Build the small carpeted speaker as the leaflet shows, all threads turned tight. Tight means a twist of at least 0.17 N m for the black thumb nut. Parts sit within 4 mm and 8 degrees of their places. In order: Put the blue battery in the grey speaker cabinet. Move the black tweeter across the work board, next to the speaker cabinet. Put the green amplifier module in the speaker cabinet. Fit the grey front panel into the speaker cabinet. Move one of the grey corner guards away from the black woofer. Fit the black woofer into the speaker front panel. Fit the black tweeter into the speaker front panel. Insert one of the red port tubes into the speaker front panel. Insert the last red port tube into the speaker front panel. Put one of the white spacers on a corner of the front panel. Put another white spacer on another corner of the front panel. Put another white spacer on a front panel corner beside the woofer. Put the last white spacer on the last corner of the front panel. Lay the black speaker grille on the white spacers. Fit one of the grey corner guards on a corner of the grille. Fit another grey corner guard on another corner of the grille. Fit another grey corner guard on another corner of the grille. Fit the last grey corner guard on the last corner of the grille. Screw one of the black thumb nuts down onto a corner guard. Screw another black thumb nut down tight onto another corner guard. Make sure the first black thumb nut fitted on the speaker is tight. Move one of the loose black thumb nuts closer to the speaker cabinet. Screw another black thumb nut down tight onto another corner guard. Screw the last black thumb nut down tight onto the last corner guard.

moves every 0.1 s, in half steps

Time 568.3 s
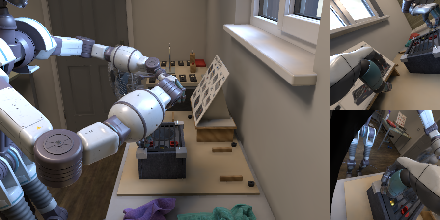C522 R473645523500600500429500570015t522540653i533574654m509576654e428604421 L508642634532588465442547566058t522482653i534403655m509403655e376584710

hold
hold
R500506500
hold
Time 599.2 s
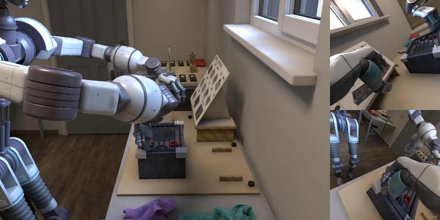C522 R474649524498600501461498592013t518540652i534574654m509574653e432557413 L508642634532588465442547566058t522482653i534403655m509403655e376584710

R496498499503584497500t507516496e452454453
R496498499502572499500t512516496
R496496501502560499500e476456482
R492498500502548500500t516513497i497488496e481478485
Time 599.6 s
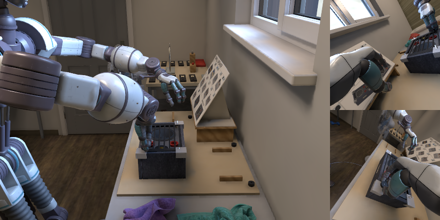C522 R474649524500600503514497599010t516542652i535575655m509571652e424548406 L508642634532588465442547566058t522482653i534403655m509403655e376584710

R489498501500536498500e485494486
R489498501500528498500t512515496m500499500e488500489
R491498504500524498500
R491498504500522498500
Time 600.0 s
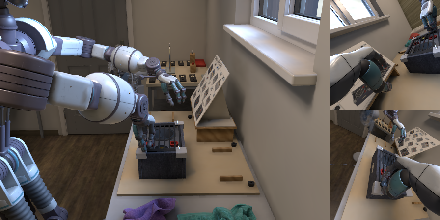C522 R474648523501600503537497593011t518542652i534576655m509570652e422547404 L508642634531588465442547566058t522482653i534403655m509403655e376584710

R489498503500520500500
R489498503498522500500
R488498505498526500500
R488498505500530498500t512515495i497486495m500501500
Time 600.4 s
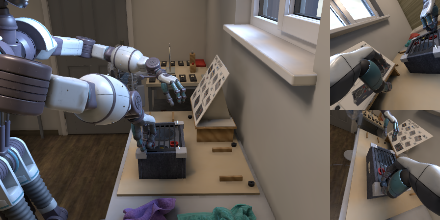C522 R474648523501600503553497585011t519542652i534576655m509570652e420550402 L508642634531588465442547566058t522482653i534403655m509403655e376584710

R490498506500538498500
R490498508499550498500e499546496
R490498508499564498500e509548506
R491496510499578498500e523552522
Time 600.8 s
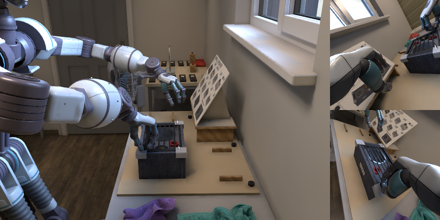C522 R474649523502600502580497560012t520542652i534577655m508571652e420559401 L508642633531588465442547566058t522482653i534403655m509403655e376584710

R491496510499592498500e545550544
R493496513499600498500e568544568
R495496513499604498500e583542591
R497496514497600497500t502514496i499488497m500497499e587530604
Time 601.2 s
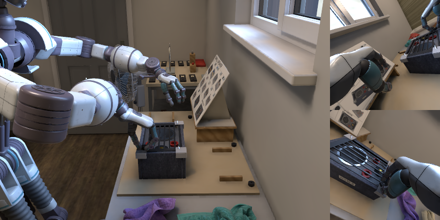C522 R473649523502600501600498493012t521542652i534577655m508571652e431569412 L508642633531588465442547566058t522482653i534403655m509403655e376584710

R499498512497592497500e579522604
R501498513496572499500e559522587
R501498511496542499500t507514496i498489496
R500498508496516499500
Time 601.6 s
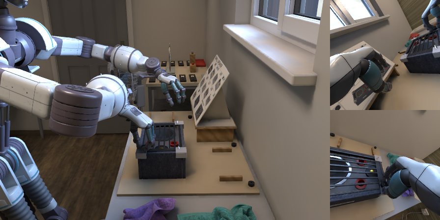C522 R472649524502600499583498444011t516542652i535575655m509571653e442574427 L508642634532588465442547566058t522482653i534403655m509403655e376584710

R500498506
R502498507498500500500t509514496
hold
hold
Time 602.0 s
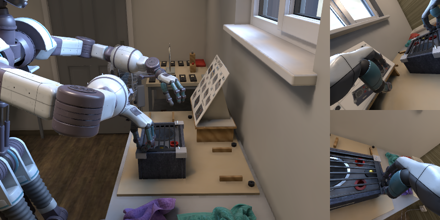C522 R472649524503600498581497442011t517542652i535576655m509571653e442574429 L508642634532588465442547566058t522482653i534403655m509403655e376584710

Rt510514496
Rt509512497i498491497
Rt504505499i499496499m500499500
Rt499500500i500500499m500501500
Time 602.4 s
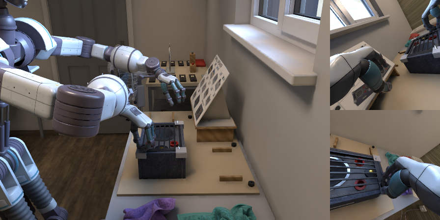C522 R472649524503600498581497442011t517542652i535576655m509571653e442574429 L508642634532588465442547566058t522482653i534403655m509403655e376584710

R502498507500496500500t499499500i500501500
R502498507500494500500m500501500
R501492504500494500500t501499500i500501500m500501500
R501486504500492500500t501498500i500502500m500503500
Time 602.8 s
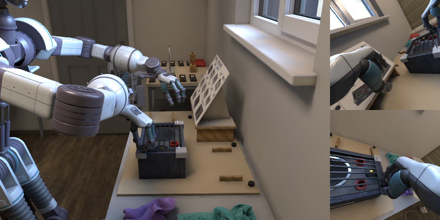C522 R472648524502600498582497444015t516540652i535578655m508573653e442574428 L508642634532588465442547566058t522482653i534403655m509403655e376584710

R501480504500468500500t502494500i500506500m500507500
R500480502500438500500t504493501i499505500m501509501e465458444
R499486498500412500500t504496501i499503500e441452415
R499492496500396498500m501503501e422456400
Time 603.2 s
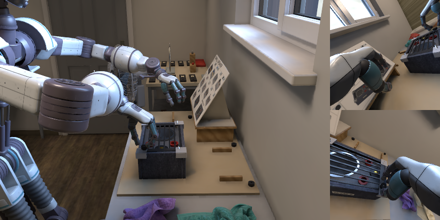C522 R473645525502600498598497479029t520534653i534583655m509582654e436567418 L508642634532588465442547566058t522482653i534403655m509403655e375584710

R500498494502392499500i500499499e413464402
R499500496504396501500t501500500
R500500498504404501500e438462441
R500500498502414500500
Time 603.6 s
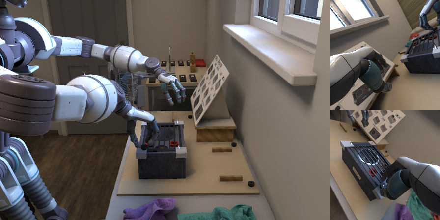C522 R472645524502600500586498551028t521534653i534582654m509583654e421559402 L508642633532588465442547566058t522482653i534403655m509403655e376584710

R502498499502428500500
R502498499504442501500
R502500499504454501500e502454507
R502500499502464500500
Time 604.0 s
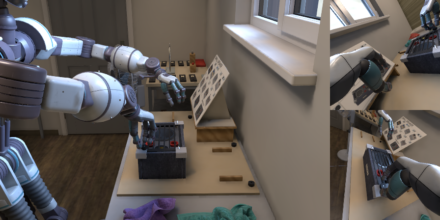C522 R473645524502600503556497583028t521534653i534582654m509583654e419549401 L508642634532588465442547566058t522482653i534403655m509403655e376584710

R502498500500470500500
R502500500500474500500e508486510
R502500500500476500500e502510500
R500500500500476502500
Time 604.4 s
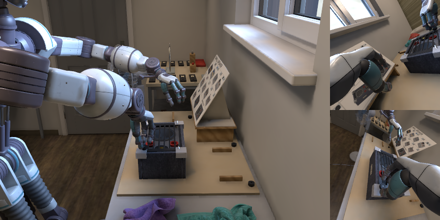C522 R473645524502600503538496592028t521534653i534582654m509583654e421546403 L508642634532588465442547566058t522482653i534403655m509403655e376584710

R500502498500476502500
R500500498500474500500
R502500500500466500500
R500502500500456502500
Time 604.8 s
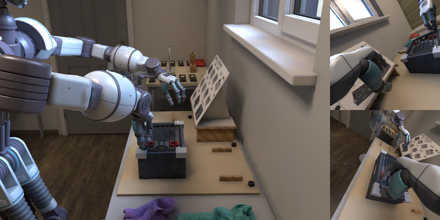C522 R473645524501600503519497598028t521534653i534582654m509583654e422550403 L508642634532588465442547566058t522482653i534403655m509403655e376584710

R502502500500442502500
R502502500500430500500
R502500500500418500500e545540544
R502502500500402502500
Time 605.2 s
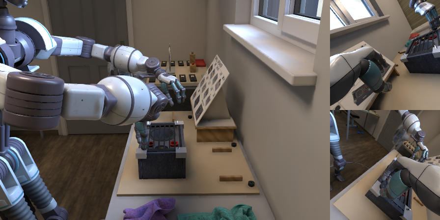C522 R473645524500600503470497595028t521534653i534582654m509583654e427560408 L508642634532588465442547566058t522482653i534403655m509403655e376584710

R503500505500392502500e575522587
R503502505498388501500e578510600
R503500505496386501500e574498607
R501500502496386501500e568492608
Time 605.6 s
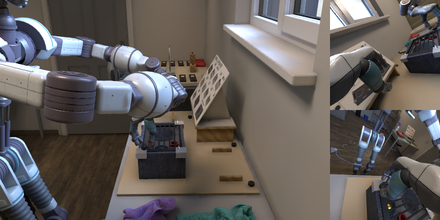C522 R473645524497600503411496545028t521534653i534582654m510583654e442563426 L508642634532588465442547566058t522482653i534403655m509403655e376584710

R501500502496386499500e560474608
R501502502496386499500e552468599
R501500502496386499500
R498508501494386499500e531480576
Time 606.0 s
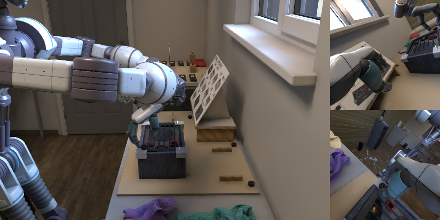C522 R473645525496600501407496464028t521534653i534582654m510583654e452559445 L508642634531588465442547566058t522482653i534403655m509403655e376584710

R500510500497390497500e523460565
R502514500497404497500e516458551
R498520500497426497500e510478533
R500514498497458497500
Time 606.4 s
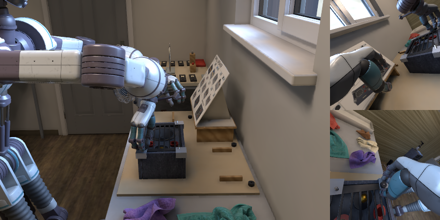C522 R473649525497600498450496413028t521534653i534582654m509583654e455554455 L508642634531588465442547566058t522482653i534403655m509403655e376584710

R502504499499482498500
hold
hold
hold
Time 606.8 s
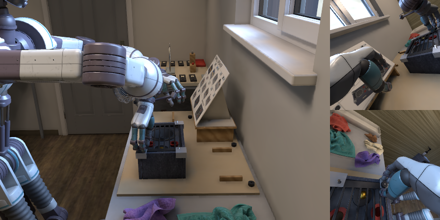C522 R473649525498600497457496410028t521534653i534582654m509582654e456553456 L508642634532588465442547566058t522482653i534403655m509403655e376584710

hold
Rt500502500i500499500m500498500
R500498498t500505500i500497500m500495500
R500496498500502500500
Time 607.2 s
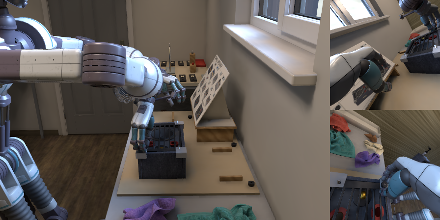C522 R473649525498600497457496410023t521537653i534580654m509579654e455553456 L508642634532588465442547566058t522482653i534403655m509403655e376584710

R500498500500504500500t500504500i500496500m500495500
R500498500500504500500t500499500i500496500m500495500
R500498500500510500500m500495500
R500498500500534498500i500496500m499500500
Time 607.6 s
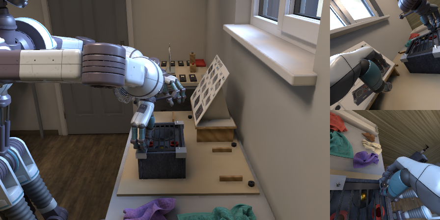C522 R473648525498600497451496413019t521536653i534576654m510575655e455553455 L508642634532588465442547566058t522482653i534403655m509403655e376584710

R502500500500560498500t500502499i499501500m499499499e497516487
R502500499500584500500t501508498i499498499m499497498
R502500499500598500500t501514497i499496499m500493498e485522459
R501502496500604500500t502517496i499492498m500492497
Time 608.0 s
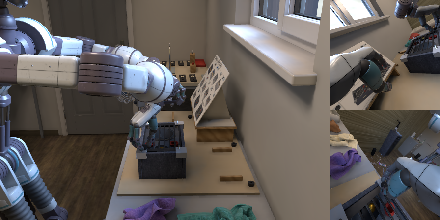C522 R473648525498600498409497459014t521540652i534576654m509573654e454557450 L508642634532588465442547566058t522482653i534403655m509403655e376584710

R500500498502606500500e472518431
R499502496502606500500i498491497m499492496
R499500496502606500500t502516495m499492497e454510410
R497502495502606499500
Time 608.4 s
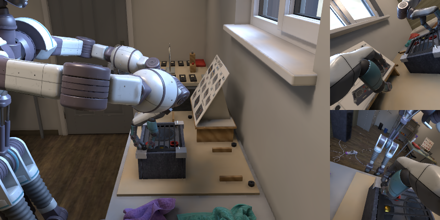C522 R474648524497600500406497534013t521540653i533575654m508573654e447561434 L508642634532588465442547566058t522482653i534403655m509403655e376584710

R497502497502606499500m500493498e438500400
R497502497504606499500e434492401
R497500497504606499500
R497500497502602499500e431478419
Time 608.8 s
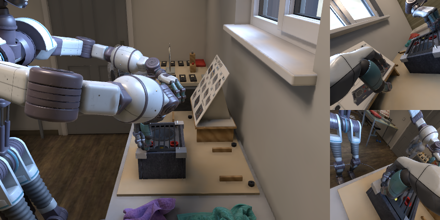C522 R474648524498600502457497590013t521540653i533575654m509572654e434559415 L508642634532588465442547566058t522482653i534403655m509403655e376584710

R495500497502594499500
R494500499503582497500e455450458
R494500499503568497500
R496500499500554498500e482450489
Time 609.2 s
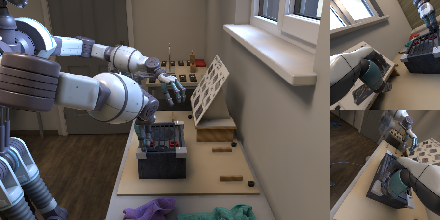C522 R474648524500600503512497599013t521540653i533575654m509573654e425549406 L508642634532588465442547566058t522482653i534403655m509403655e376584710

R496500501500542498500e487470493
R496500501500532498500e488492489
R496500501500524498500e489510487
R496500501500522498500
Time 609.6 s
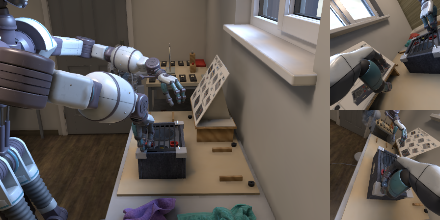C522 R473648524501600503535497594013t521540653i533575654m509573654e422547404 L508642634531588465442547566058t522482653i534403655m509403655e376584710

R496500501500520498500
R496502501500518498500
R496502501498514500500
R498502501498508500500
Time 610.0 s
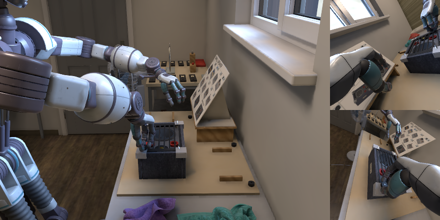C522 R473648524501600503547497588013t520540653i533575654m509573654e421548403 L508642634532588465442547566058t522482653i534403655m509403655e376584710

hold
hold
R496504501500500500500
R498504501500502500500t505526491i498487496m499487494
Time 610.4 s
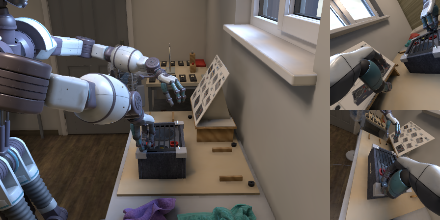C522 R473648524501600503548497588013t520540653i533575654m509573654e421549403 L508642634532588465442547566058t522482653i534403655m509403655e376584710

Rt507539483i497481493m499481490
R496504501500504500500t507540482i497481493m499481490
R498504501500510500500t507541481i497480492m499481490
R495504503498518500500
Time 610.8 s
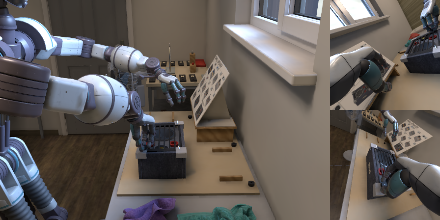C522 R473648524501600503553497585011t521541652i535574654m510572654e420550402 L508642634532588465442547566058t522482653i534403655m509403655e376584710

R495504503498528500500
R495504503500538500500
R493504504500550498500e499546498
R493504504499560498500
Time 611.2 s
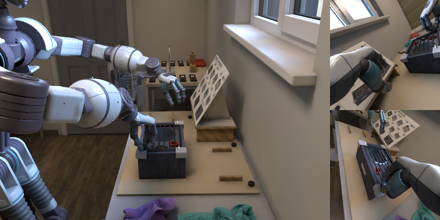C522 R473649523502600502577497564011t521542652i535574654m510572654e419558400 L508642634532588465442547566058t522482653i534403655m509403655e376584710

R495504505499566498500
R497502505500566498500
R497502505500546498500e527524525
R497502505498522500500
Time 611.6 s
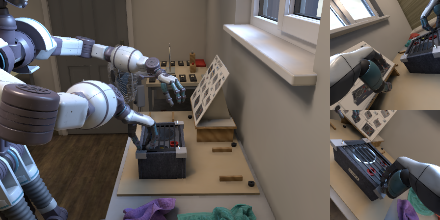C522 R473649523503600502595496530011t521542652i535574654m510572654e423566404 L508642634532588465442547566058t522482653i534403655m509403655e376584710

hold
hold
R497502505500528500500
R497502505500556500500t507540481m497479489
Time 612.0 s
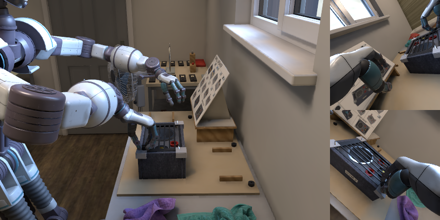C522 R473649523503600501599497516011t521542652i535574654m510572654e425567406 L508642634532588465442547566058t522482653i534403655m509403655e376584710

R498502508498572500500e556530565
R498502508498576500500e563528578
R501502504496572499500e557528576
R501502504496562499500
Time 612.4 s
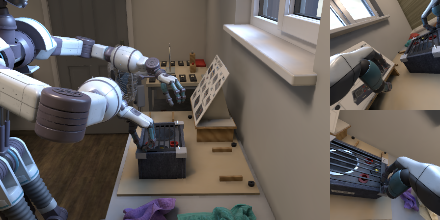C522 R472649524503600500594497465007t519544651i536574654m505569653e436573419 L508642634532588465442547566058t522482653i534403655m509403655e376584710

R501500502498540500500
R503500503498518500500t510538483i494480492m502485492
R504500501
hold
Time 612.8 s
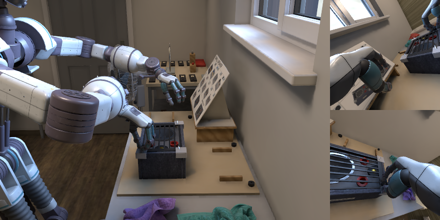C522 R472649524503600499588497453006t520545651i535575655m505568652e439576425 L508642634532588465442547566058t522482653i534403655m509403655e376584710

Rt510537483i495477490
hold
Rt507528489i496482493m502488494
Rt502510497i498494498m501496498
Rt499500500i499501500m500501500
R504498501500498500500i499501500
R504496501500496500500t500500499i499501500m500501499
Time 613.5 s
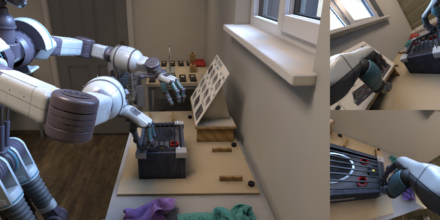C522 R472649524503600499588497453010t519542652i536577655m505569653e439576425 L508642634532588465442547566058t522482653i534403655m509403655e376584710

R504490501498496500500i499501500m500501500
R503484503498490500500t500498499i499503500m499503500
R501480502500464500500t501494500i499506500m500510501e481466468
R500482500500436500500t502492501i499506500m501513501e458456436
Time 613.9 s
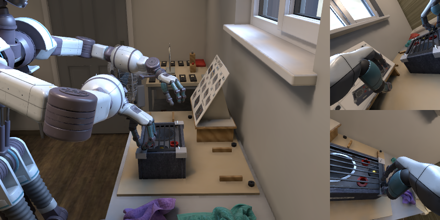C522 R473646525503600499593497464017t519540651i535580655m504573653e438573422 L508642634532588465442547566058t522482653i534403655m509403655e376584710

R499488496500412500500t502494501i499502499m503509501e433456411
R499496496502396500500t501497501i499499500m503504501e419462404
R499498496502396500500m503500501
R501498496502404500500e434464434
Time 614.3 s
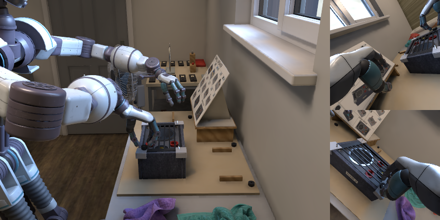C522 R472645524503600499595497531029t521533653i534582655m508582655e424564405 L508642633532588465442547566058t522482653i534403655m509403655e376584710

R502498499504416501500m501500500
R502498499504426501500
R500502498504440501500e489458493
R502498499502452500500
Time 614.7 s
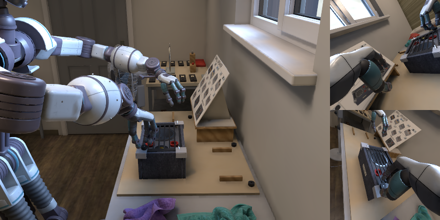C522 R472645524502600502566497575029t521533653i533582655m509582655e418556400 L508642634532588465442547566058t522482653i534403655m509403655e376584710

R502498499502462500500
R502500499501466502500
R502500499500470502500
R502500500500474500500
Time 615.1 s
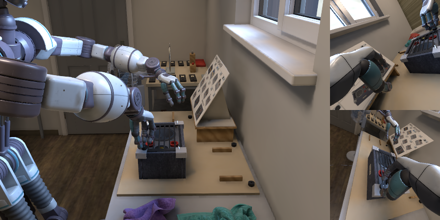C522 R473645524501600503544497590029t521533653i533582655m509582655e420549401 L508642634532588465442547566058t522482653i534403655m509403655e376584710

R500500502500474500500
R500500500500474500500
R500500500500470500500
R500502498500468502500
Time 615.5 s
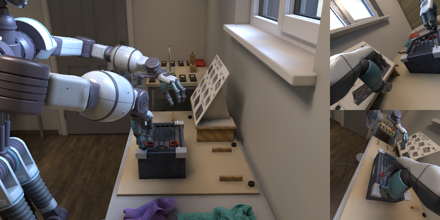C522 R473644524501600503526497597029t521533653i533582655m509582655e421550402 L508642634532588465442547566058t522482653i534403655m509403655e376584710

R502506499500460502500
R502510499500450502500e519538515
R502516500500442500500e527542523
R501518502502440500500e534540531
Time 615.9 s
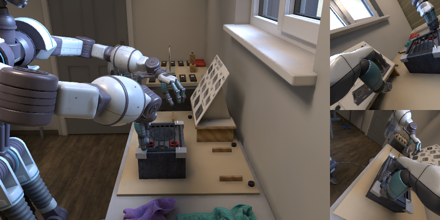C522 R473646524500600503491497600029t521533653i533582655m509582655e424557405 L508642634532588465442547566058t522482653i534403655m509403655e376584710

R501518502500454502500
R502510500500476500500
R500504500500492500500
hold
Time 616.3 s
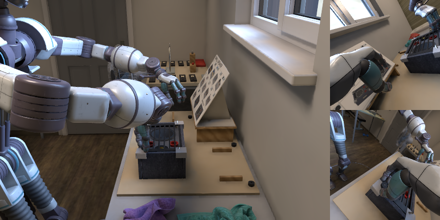C522 R473648524499600504470496595028t521534653i533582655m509582655e428562409 L508642634532588465442547566058t522482653i534403655m509403655e376584710

Rt500500501
hold
Ri500498500m500499500
Rt501503500i500495500m500495500
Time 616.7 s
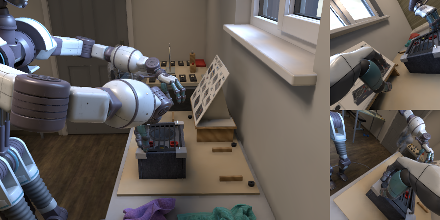C522 R473648524499600503469496595027t521534653i533581655m509582655e428562409 L508642634532588465442547566058t522482653i534403655m509403655e376584710

Rt501506500i500494500
R499504498500502500500i500494500m500495500
Rt500506500i500494500m500495500
R498502500500504500500t500501500i500494500m500495500
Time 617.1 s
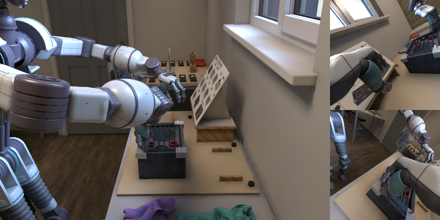C522 R473648524499600503470497595017t521538654i534574655m509576655e428561409 L508642634532588465442547566058t522482653i534403655m509403655e376584710

R498502500500506500500t501506499i500497499m500498499
R498502500500508500500t503523492i498491496m500491495
R499502498500508500500t505538485i497485493m499485492
R498502500500524500500t507544480i497481492m499481490
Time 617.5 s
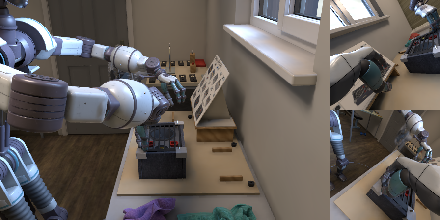C522 R473648524499600503476497597012t519541653i533572654m509575654e427561408 L508642634532588465442547566058t522482653i534403655m509403655e376584710

R498500500500544498500t508542481m498480490e477476478
R498500500500556498500i496481492m498479490
R500500500500558498500i495483493m498478489e479454485
R500500502500550500500
